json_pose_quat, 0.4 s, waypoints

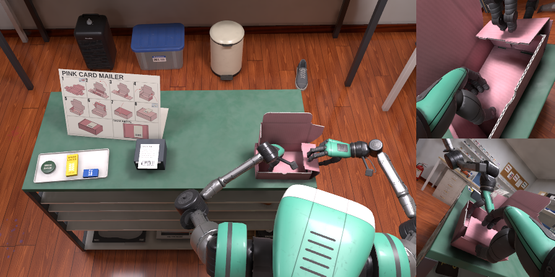R 522 -119 916, 1 57 -82, 3 82 57, 44, tips 15 20 124, 23 78 125, 6 79 125, -10 40 65, -21 39 59. L 524 40 860, -9 5 -99, -89 44 11, 40, tips 15 -19 124, 21 -73 125, 4 -75 125, -12 -76 121, -27 -78 109. Base. Camera -267 216 2237, 55 6 -83, 8 -100 -2
{"right": {"position": [0.522, -0.119, 0.916], "rotation": [0.001, 0.017, 0.954, 0.298], "gripper": 0.044, "thumb": [0.015, 0.020, 0.124], "index": [0.023, 0.078, 0.125], "middle": [0.006, 0.079, 0.125], "ring": [-0.010, 0.040, 0.065], "little": [-0.021, 0.039, 0.059]}, "left": {"position": [0.524, 0.040, 0.860], "rotation": [0.026, 0.527, -0.848, -0.046], "gripper": 0.040, "thumb": [0.015, -0.019, 0.124], "index": [0.021, -0.073, 0.125], "middle": [0.004, -0.075, 0.125], "ring": [-0.012, -0.076, 0.121], "little": [-0.027, -0.078, 0.109]}, "base": [0.000, 0.000, 0.000]}

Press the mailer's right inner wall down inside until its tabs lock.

{"right": {"position": [0.522, -0.099, 0.906], "rotation": [0.000, 0.017, 0.972, 0.236], "gripper": 0.033, "thumb": [0.015, 0.027, 0.123], "index": [0.023, 0.073, 0.124], "middle": [0.006, 0.073, 0.124], "ring": [-0.010, 0.040, 0.062]}, "left": {"position": [0.522, 0.041, 0.847], "rotation": [0.033, 0.526, -0.848, -0.060], "gripper": 0.047, "thumb": [0.015, -0.018, 0.125], "index": [0.022, -0.084, 0.126], "middle": [0.004, -0.078, 0.126], "ring": [-0.012, -0.077, 0.121]}, "base": [0.000, 0.001, 0.000]}
